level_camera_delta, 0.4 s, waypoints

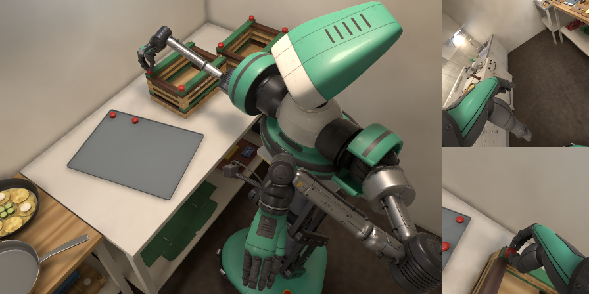R -341 1053 1318, 0 100 0, -79 0 62, 11, tips 16 36 122, 23 61 125, 6 64 126, -10 40 59, -21 40 54. L 56 793 340, 1 100 -1, 33 0 94, 96, tips 15 12 123, 21 -106 124, 4 -106 125, -13 -107 122, -28 -104 102. Base. Camera 1244, -2 77 63, 100 3 0

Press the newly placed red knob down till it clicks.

R500510500500500500498t500500501i500499500m500497499r499501501l500500501 L499500500500501500500 B500500500
